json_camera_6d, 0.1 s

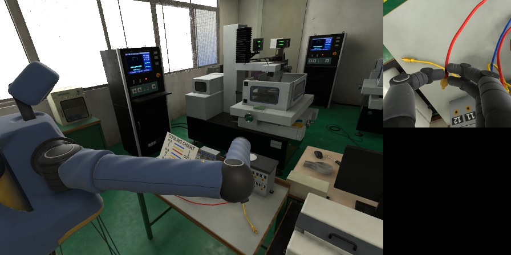R 277 416 1081, 9 91 41, -33 -36 87, 3, tips 0 -16 159, 15 8 160, -15 12 161. Base. Camera 1787, -7 -91 -40
{"arm": {"position": [0.277, 0.416, 1.081], "rotation": [-0.940, 0.214, -0.267, -0.330, -0.360, 0.872], "gripper": 0.003, "thumb": [0.000, -0.016, 0.159], "index": [0.015, 0.008, 0.160], "middle": [-0.015, 0.012, 0.161]}, "base": [0.000, 0.000, 0.000]}

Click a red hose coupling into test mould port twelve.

{"arm": {"position": [0.327, 0.407, 1.096], "rotation": [-0.811, 0.319, -0.491, -0.577, -0.295, 0.762], "gripper": 0.000, "thumb": [0.000, -0.005, 0.153], "index": [0.015, 0.001, 0.156], "middle": [-0.015, 0.002, 0.156]}, "base": [0.000, 0.000, 0.000]}
